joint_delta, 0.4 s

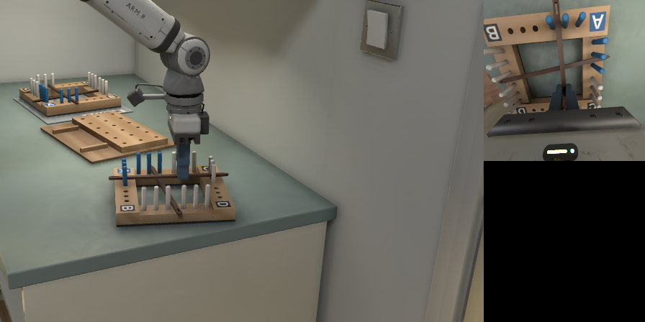R joints -1 36 91 0 53 -157, 643 13 849, 0 0 -100, 37 93 0, 7. Torso joints 396. Base. Camera 107 -962 1303, 53 77 -36, 83 -55 5

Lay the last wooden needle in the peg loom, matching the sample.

R500507503500489500493 B500500500
